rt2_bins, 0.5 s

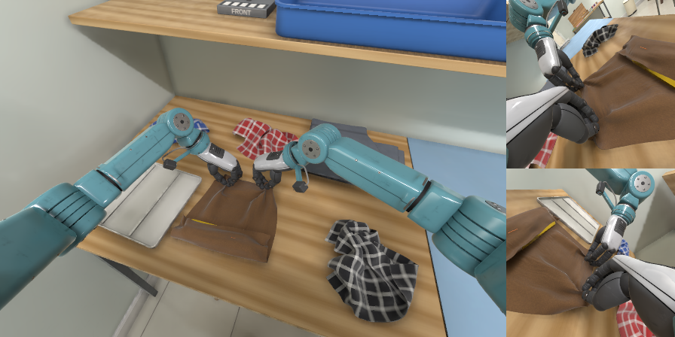R 543 32 815, 0 0 -100, 37 93 0, 0, tips 16 44 122, 22 57 125, 4 54 123. L 554 153 793, 1 0 -100, -7 100 0, 0, tips 16 -44 122, 21 -57 124, 4 -58 123. Base. Head 9 49. Camera 159 11 1323, 65 10 -75, 15 -99 0

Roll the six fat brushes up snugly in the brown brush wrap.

0 127 129 130 128 128 128 254 127 128 129 128 128 128 128 128 128 127 127 132 128 128 128 255 128 126 128 128 130 127 128 129 128 128 128 128 128 128
